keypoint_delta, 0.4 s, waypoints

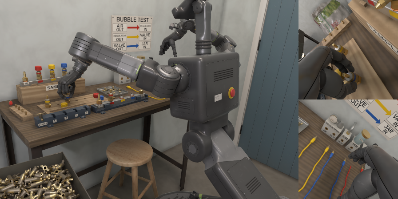R 125 244 1440, 0 100 0, -69 0 73, 96, tips 15 -12 123, 21 106 124, 4 106 125, -13 107 122, -28 104 102. L -389 436 1162, 0 100 -1, 76 1 65, 18, tips 15 -29 125, 24 -63 125, 6 -62 126, -10 -40 66, -22 -39 59. Base. Camera 479, 2 35 94, 100 -6 0

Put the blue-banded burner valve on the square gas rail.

R500500500500500500500500500 L500500500487500489513500511t502484495i499506498m500507497r500500497l501500498 B500500500
